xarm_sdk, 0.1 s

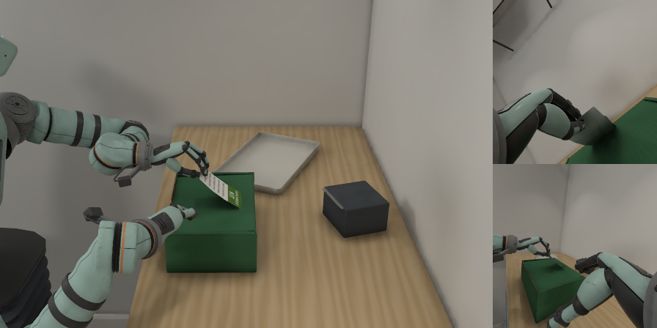R 529 -153 1034, -18 72 -68, 77 53 36, 81, tips 13 -11 103, 18 89 104, 3 90 105. L 569 92 1024, 77 -1 -64, -64 -10 -76, 0, tips 13 -34 103, 18 -43 104, 4 -44 104. Base. Camera 724 -1119 1627, -4 90 -43, 100 5 0
right.set_servo_cartesian([528.9, -153.3, 1033.6, 152.2, -40.1, 143.2])
right.set_gripper_position(850)
right.move_thumb(13.1, -10.5, 103.1)
right.move_index(17.8, 89.2, 104.2)
right.move_middle(2.9, 89.6, 105.0)
left.set_servo_cartesian([569.2, 92.4, 1024.0, -130.0, -4.9, -86.5])
left.set_gripper_position(0)
left.move_thumb(12.7, -34.3, 102.9)
left.move_index(17.6, -42.9, 104.1)
left.move_middle(3.8, -44.0, 104.0)
base.move(0.0, 0.0, 0.0)

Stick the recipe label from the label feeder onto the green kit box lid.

right.set_servo_cartesian([528.6, -153.3, 1033.3, 152.2, -40.2, 143.2])
right.move_thumb(13.0, -11.7, 103.2)
right.move_index(17.7, 89.0, 104.8)
right.move_middle(2.8, 89.6, 105.4)
left.set_servo_cartesian([557.8, 91.3, 1008.8, -130.1, -4.9, -86.5])
left.move_thumb(13.0, -42.3, 99.9)
left.move_index(17.0, -37.8, 101.8)
left.move_middle(3.8, -40.9, 102.5)
